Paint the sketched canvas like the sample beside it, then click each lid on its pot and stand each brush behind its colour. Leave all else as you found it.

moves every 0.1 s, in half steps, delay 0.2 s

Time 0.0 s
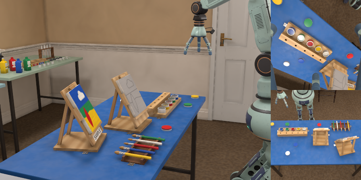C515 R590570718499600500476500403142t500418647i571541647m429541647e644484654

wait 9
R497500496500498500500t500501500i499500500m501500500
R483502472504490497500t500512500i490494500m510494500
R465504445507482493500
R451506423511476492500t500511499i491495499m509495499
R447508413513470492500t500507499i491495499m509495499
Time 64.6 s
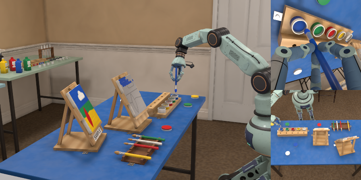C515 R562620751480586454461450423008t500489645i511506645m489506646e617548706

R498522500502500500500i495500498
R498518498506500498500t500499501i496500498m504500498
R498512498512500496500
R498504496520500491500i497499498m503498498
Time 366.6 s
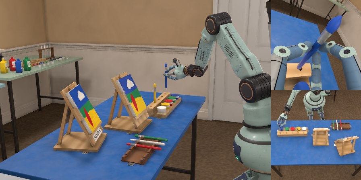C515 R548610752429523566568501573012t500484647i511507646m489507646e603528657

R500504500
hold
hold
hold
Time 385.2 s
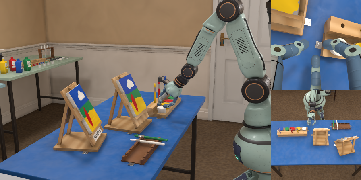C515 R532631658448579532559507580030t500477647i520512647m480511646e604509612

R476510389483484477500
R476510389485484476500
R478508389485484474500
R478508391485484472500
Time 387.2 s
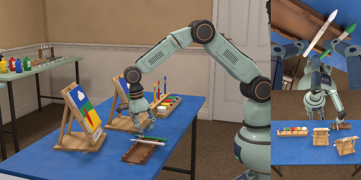C515 R506637578518598493537499593030t500477647i520512647m480511646e569532595

R506540506
R504534504
R502528502
R500516500
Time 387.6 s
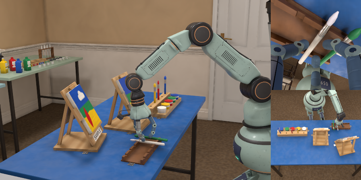C515 R508645579518598494536499593030t500477647i520512647m480511646e566534596

hold
Ri504500501
R500504500498498500500t500506499i499498501m504498500
hold
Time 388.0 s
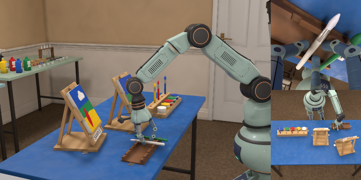C515 R508649579518598494536499593028t500477647i517511646m480511646e565536595

Rt500506500i499498501m504498500
Rt500504500i498497501m504498500
Rt500499500i498497501m504498500
Ri497497500m504497500
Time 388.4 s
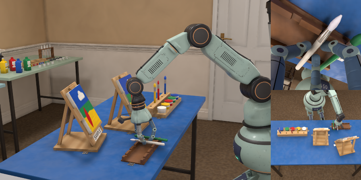C515 R508649579518598493535500594020t500482646i514510646m484510647e565536596

Ri500499500m504497500
Rm504497500
Rm502499500
Rt500504499i495497498m504498498
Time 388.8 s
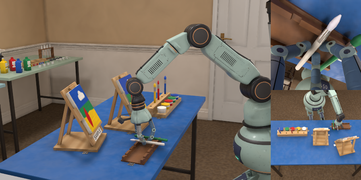C515 R508649579518598493535500594016t500481647i512508647m488507647e565536596

Rt500506497i493496496m505497496
Rt500506498i493496497
Ri496496498m503496498
Rt500505498i498496499
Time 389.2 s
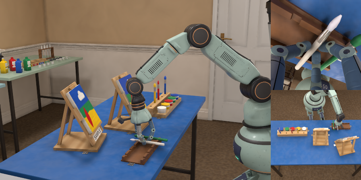C515 R508649579518598493535500594012t500482646i510507646m491506646e565536596

Ri499497499m501496499
R500496500
R500478500
R502458504500502502500
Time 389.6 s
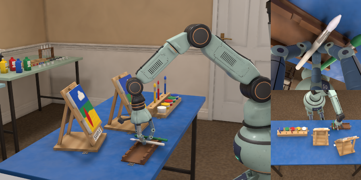C515 R508649579518598493535500594010t500482646i508506645m492506645e565536596

R509448520500502508500i500496499m500495499
R517446537501504516500
R524450559503506524500
R526458573503508532500
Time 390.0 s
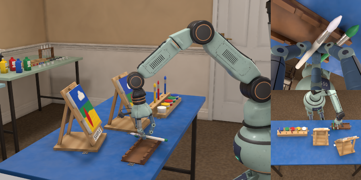C515 R509642581515599493536501593010t500482646i508506645m492506645e570531597

R523464579503508536500
R519466579505508536500
R515468578509508536500
R513468578509508536500
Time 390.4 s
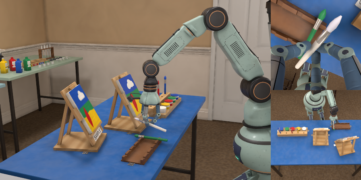C515 R513633596492600494540508591010t500482646i509506645m491505645e586517603

R511470580511510534500i501496499m500496499
R509472582513510534500
R509472582513510534500
R513472584515510534500
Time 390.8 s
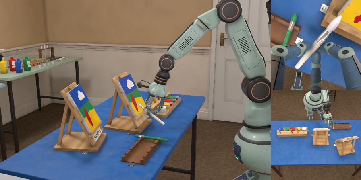C515 R515625615464593504544514589010t500482646i509505645m491505645e604508606

R515474590517512531500
R515476592519512529500
R515478596521512529500
R519480599523512529500
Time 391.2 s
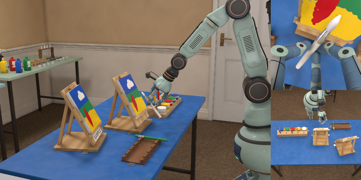C515 R517619631445582515547515587010t500482646i509505645m492505645e610506606

R521484601523512527500
R521488599523512527500
R519492601527512527500
R517494599529512525500
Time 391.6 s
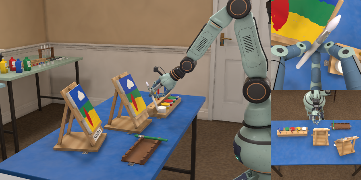C515 R520614652431565532551513585010t500482646i509505645m492505645e612506607

R509498594527510523500
R501500590529508525500
R493498578529506525500
R488498566527504523500
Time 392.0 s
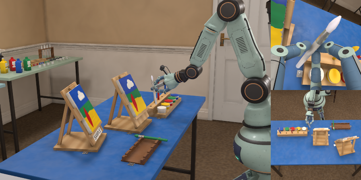C515 R524612674424544548556506583010t500482646i509505645m491505645e604509615

R488508546519502517500
R491520524510500510500
R496518508
R498508502502500502500
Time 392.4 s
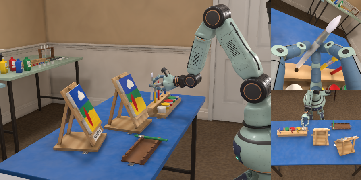C515 R522612688420522556557501582010t500482646i509505645m492505645e592518627

hold
hold
R502508498498500498500
R502516496496500494500
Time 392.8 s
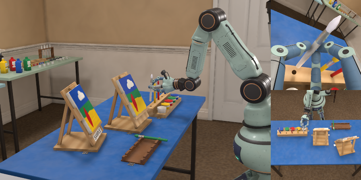C515 R521614689420519556557500582010t500482646i509505645m491505645e589520630

R502520494494500492500
R502520496494500492500
R500520502
R496520506
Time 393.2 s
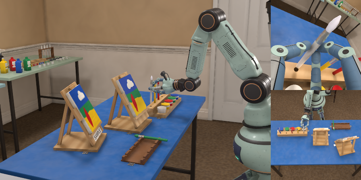C515 R522617688421524556557500582010t500482646i509505645m491505645e589521630

R494518508
R494518508
R498514504
R500510498
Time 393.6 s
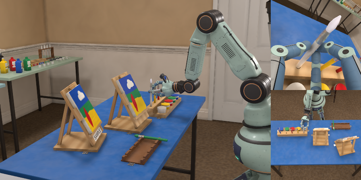C515 R521621689421526555557500582010t500482646i509505645m491505645e587523632

R502506496
hold
hold
hold
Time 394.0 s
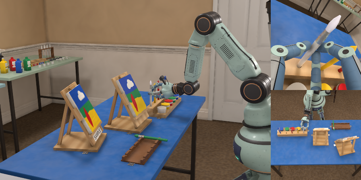C515 R521624690421526555557500582010t500482646i509505645m492505645e585525633

R500514500
R500526500
R500532500
R500530500t500505498i500498500m500497499
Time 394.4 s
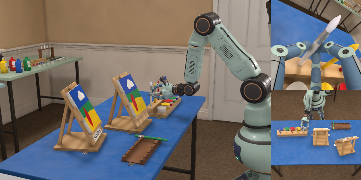C515 R521626690421526555557500582010t500482646i509505645m492505645e583527635

R500518500t500502499i500499500m500499500
Rt500499500i501501500m499501500
Rt500497500i503501500m497502500
Rt500496500i504502500m496502500
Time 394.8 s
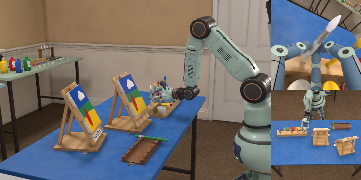C515 R521630690421526555557500582011t500481647i509505645m491506645e580530637

Rm497501500
Rt500501500i504503501m494502501
Ri504503501m495502501
Ri504502501m495502501
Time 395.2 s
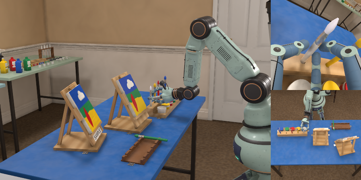C515 R521630690421526555557500582019t500477647i513507645m488507645e580530637

Rm497502501
hold
Ri501501500
hold
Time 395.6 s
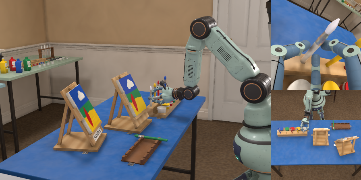C515 R521630690421526555557500582024t500479647i517509646m483510646e580530637

hold
R518492487t500498500i502501500m498501500
R533484473
R531484459496498496500m498501500
R520490447490496488500
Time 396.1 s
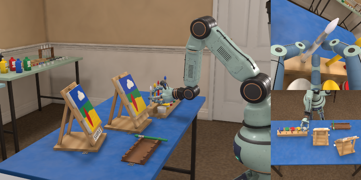C515 R522630689421526555557500582025t500479647i518510646m482510647e581529637

R504496434481494483500
R493502420475492477500
R487504414475490473500
R485502412475490473500
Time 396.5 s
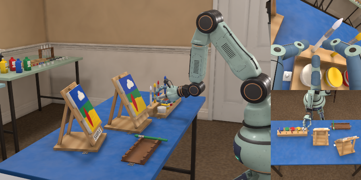C515 R526628675422538550555503584029t500478647i519511646m480511647e589519625

R485500414475492473500
R485502416477492471500
R485504420477490471500
R487506420477490469500
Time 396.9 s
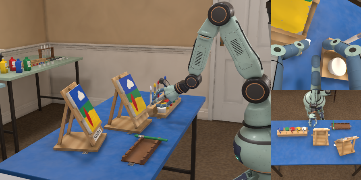C515 R523629656429561536551508586029t500478647i519511646m480511647e599511613

R487508424479492467500
R489510424479492469500
R489510424481492467500
R492510426483494467500
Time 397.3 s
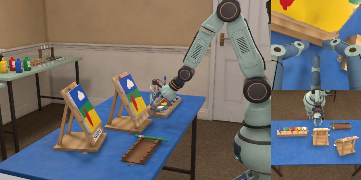C515 R521631641442578522548510587029t500478647i519511646m480511647e602509610

R491510424485494466500
R491512424485492464500
R492510426485492464500
R488508428487492464500
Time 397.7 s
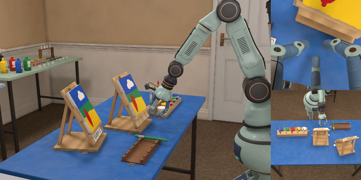C515 R520633625462592509546510588029t500478647i519511646m480511647e600510608

R486508430489492464500
R482508429491492464500
R476506425491492464500
R470506425493492464500
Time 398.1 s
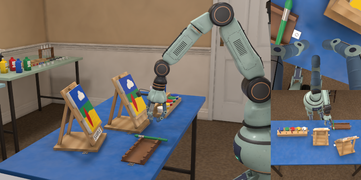C515 R518635609487599499543507590029t500478647i519511646m480511647e590515606

R468506433495492470500
R470506447495494478500
R483504471
R494502490498500496500
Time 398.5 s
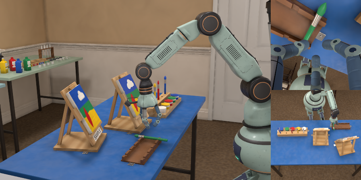C515 R512637591515599494537500593029t500478647i519511646m480511647e573527601

hold
R500500502500500500500
R502502502
R506520506
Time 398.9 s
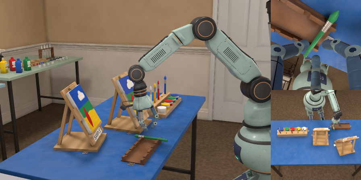C515 R511637589518598493537500593029t500478647i519511646m480511647e572529600

R510540510
R508546510
R506540508
R504532504
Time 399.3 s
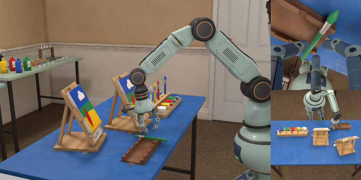C515 R512643590518598493537500593029t500478647i519511646m480511647e571529600

R502526502
R500516500
hold
Ri504501502
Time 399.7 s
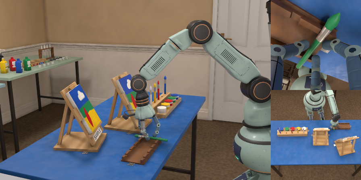C515 R513649591518598493537500593028t500478647i517511645m480511647e568532601

Rt500505500i499498502m505497500
Ri499498501
Rt500505500i498497501m505497500
Rt500501500i497497500m505497500
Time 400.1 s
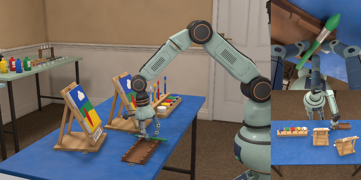C515 R513649591518598493537500593022t500481647i515510646m483510647e568532601

Rt500499500i497497501m505497500
Rt500499500i496497500m505497500
Ri495497500m506497500
Ri495497499m500500499
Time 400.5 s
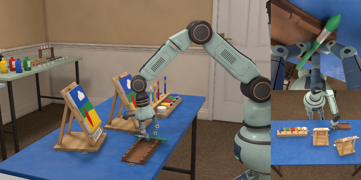C515 R513649591518598493537500593016t500481647i513507647m488507647e568532601

Ri495497499m499500499
Rt500503499i498499499m504497498
Rt500507497i495496497m509495497
hold
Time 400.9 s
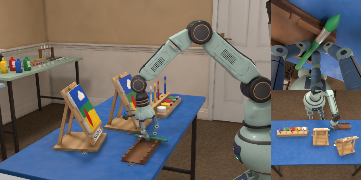C515 R513649591518598493537500593012t500480647i508505647m489506647e568532601

Rt500507497m505496497
Rt500506498i496496497
Rm503495498
hold
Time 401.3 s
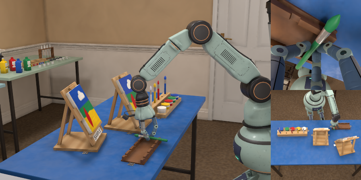C515 R513649591518598493537500593008t500481647i507505646m494505646e568532601

hold
R500476500
R502456506500500502500i497495498
R515452522502502506500
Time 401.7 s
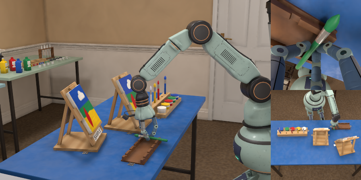C515 R513647591518598493537500593008t500481647i507505646m494505646e569531601

R529460543504504510500
R542470567508508514500m502495497
R551478584511510520500
R549480590511510524500
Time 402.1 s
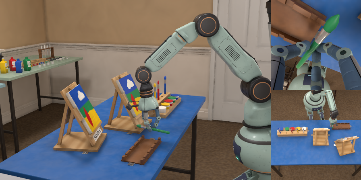C515 R518639600510599496540500592008t500481647i508504646m494505646e579522604

R547478594513510528500
R541476595515512528500
R537476597515512530500
R533474597517512529500i498496498m502495498
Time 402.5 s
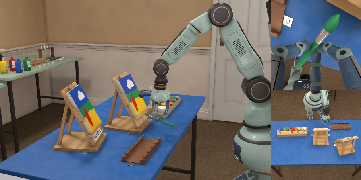C515 R527635618493600503547500588008t500481647i507504646m493504646e591514607

R531472597517514529500
R529470597519514529500
R527470597519514529500
R525470597519514527500
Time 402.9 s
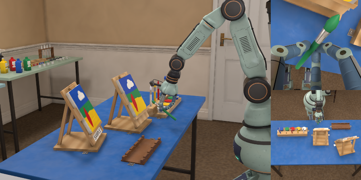C515 R533629639472595516555502583008t500481647i507504646m493504646e606508608

R525468599521514525500
R527470599521512523500
R529470601521512521500
R531470603521514521500
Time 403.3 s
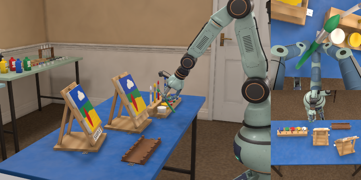C515 R539622662455582535564502577008t500481647i507504646m493504646e614505607

R531472605521514521500
R532474607523512519500
R528478607523510519500
R524482607523508519500
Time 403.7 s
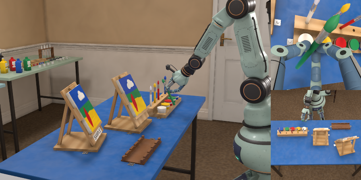C515 R545615684447569550570502571008t500481647i507504646m493504646e613506610

R517488605521506519500
R510492610523504521500
R500494610523502521500
R490498606523498521500
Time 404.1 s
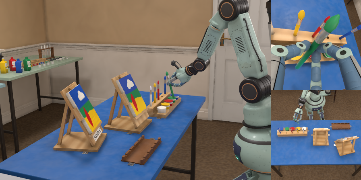C515 R549612704442554561573501569008t500481647i507504646m493504646e609508618

R481500605523494523500
R471502601525490523500
R467504589523490521500
R476514561517492515500
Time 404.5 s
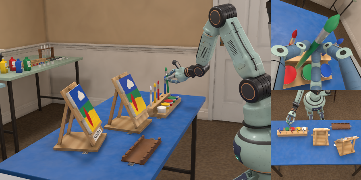C515 R547611727433533566570501571008t500481647i507504646m493504646e603516637

R485524533510496510500
R492518512
hold
hold
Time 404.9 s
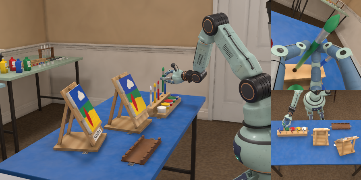C515 R542613739427519566567500574008t500481647i507504646m493504646e599527652

hold
R498510500498500498500m501495499
R496520500498500496500
R498522500498500496500
R498522500496500496500
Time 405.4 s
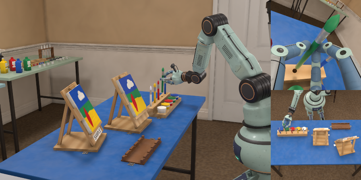C515 R542614739427520566567500574008t500481647i507504646m493504646e598528653

R496520504
R496518506
R496518508
R496518508
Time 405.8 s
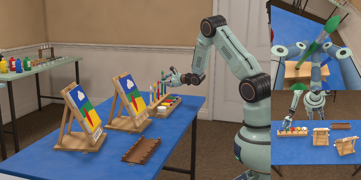C515 R541620739428523565567500574008t500481647i507504646m493504646e596531656

R498516504
R500514498
R502510498
Rt500503499i494500498m506499497
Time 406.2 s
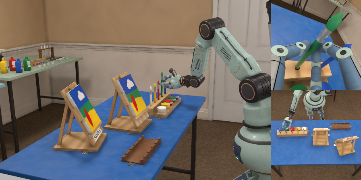C515 R540622740428523565567500574008t500481647i508504646m494504646e596533658

hold
Rt500501502i497502502m503502501
Rt500501502
Rt500502502i497500501
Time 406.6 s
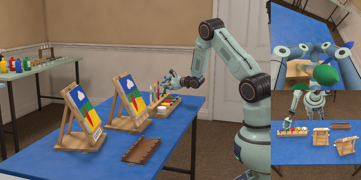C515 R541624740428523565567500574001t500487645i506502645m494501645e595534658

Rt500499500i503503499m497503499
Rt500487500i515510499m485510499
Rt500484500i518511499m483511499
Rt500487500i515509500
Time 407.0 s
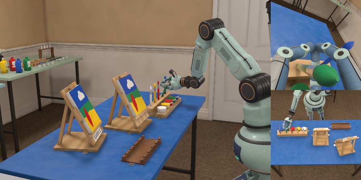C515 R541624740428523565567500574008t500485647i509505647m490505646e595534658

hold
hold
R500500498
R506502492
